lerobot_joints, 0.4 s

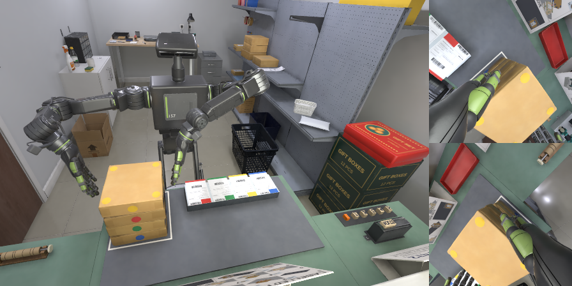R joints 87 76 -73 92 -60 81 -76, 470 -308 1090, 8 95 -29, 20 -30 -93, 28, tips 55 104 74, 26 143 96, 4 151 106, -18 145 97, -40 123 85. L joints 122 15 -117 100 -59 33 -24, 463 -130 1088, 6 -95 -30, -21 -30 93, 29, tips 55 -104 74, 26 -143 97, 4 -153 102, -18 -145 98, -40 -123 85. Torso joints 417. Base. Camera 1087 -100 1612, -79 23 -57, 24 97 6
{"right_j1.pos": 86.6, "right_j2.pos": 75.6, "right_j3.pos": -73.5, "right_j4.pos": 92.0, "right_j5.pos": -59.5, "right_j6.pos": 81.3, "right_j7.pos": -75.9, "right_grip.pos": 29, "right_thumb_x.pos": 55.1, "right_thumb_y.pos": 103.8, "right_thumb_z.pos": 74.2, "right_index_x.pos": 26.5, "right_index_y.pos": 143.1, "right_index_z.pos": 96.4, "right_middle_x.pos": 3.9, "right_middle_y.pos": 150.7, "right_middle_z.pos": 105.6, "right_ring_x.pos": -17.6, "right_ring_y.pos": 145.0, "right_ring_z.pos": 97.3, "right_little_x.pos": -39.8, "right_little_y.pos": 122.8, "right_little_z.pos": 85.4, "left_j1.pos": 122.2, "left_j2.pos": 15.1, "left_j3.pos": -117.2, "left_j4.pos": 99.5, "left_j5.pos": -58.6, "left_j6.pos": 32.6, "left_j7.pos": -23.8, "left_grip.pos": 30, "left_thumb_x.pos": 55.1, "left_thumb_y.pos": -103.8, "left_thumb_z.pos": 74.3, "left_index_x.pos": 26.5, "left_index_y.pos": -143.1, "left_index_z.pos": 96.9, "left_middle_x.pos": 3.8, "left_middle_y.pos": -152.9, "left_middle_z.pos": 102.4, "left_ring_x.pos": -18.1, "left_ring_y.pos": -145.1, "left_ring_z.pos": 97.7, "left_little_x.pos": -39.9, "left_little_y.pos": -123.0, "left_little_z.pos": 84.9, "t1.pos": 417.0, "forward.pos": 0.0, "left.pos": 0.0, "turn_left.pos": 0.0}

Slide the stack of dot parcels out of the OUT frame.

{"right_j1.pos": 77.9, "right_j2.pos": 77.0, "right_j3.pos": -76.9, "right_j4.pos": 94.8, "right_j5.pos": -61.0, "right_j6.pos": 70.6, "right_j7.pos": -81.1, "right_grip.pos": 30, "right_thumb_x.pos": 55.3, "right_thumb_y.pos": 103.8, "right_thumb_z.pos": 74.0, "right_index_x.pos": 26.3, "right_index_y.pos": 142.9, "right_index_z.pos": 97.2, "right_middle_x.pos": 3.9, "right_middle_y.pos": 153.5, "right_middle_z.pos": 101.5, "right_ring_x.pos": -17.8, "right_ring_y.pos": 144.4, "right_ring_z.pos": 97.7, "right_little_x.pos": -39.6, "right_little_y.pos": 122.2, "right_little_z.pos": 85.7, "left_j1.pos": 115.3, "left_j2.pos": 11.7, "left_j3.pos": -122.6, "left_j4.pos": 99.8, "left_j5.pos": -69.8, "left_j6.pos": 24.2, "left_j7.pos": -17.0, "left_grip.pos": 30, "left_thumb_x.pos": 55.1, "left_thumb_y.pos": -103.8, "left_thumb_z.pos": 74.4, "left_index_x.pos": 26.4, "left_index_y.pos": -143.1, "left_index_z.pos": 96.9, "left_middle_x.pos": 3.9, "left_middle_y.pos": -152.9, "left_middle_z.pos": 102.6, "left_ring_x.pos": -18.0, "left_ring_y.pos": -144.7, "left_ring_z.pos": 98.3, "left_little_x.pos": -40.0, "left_little_y.pos": -122.7, "left_little_z.pos": 85.1, "t1.pos": 417.0, "forward.pos": 0.0, "left.pos": 0.1, "turn_left.pos": 0.0}
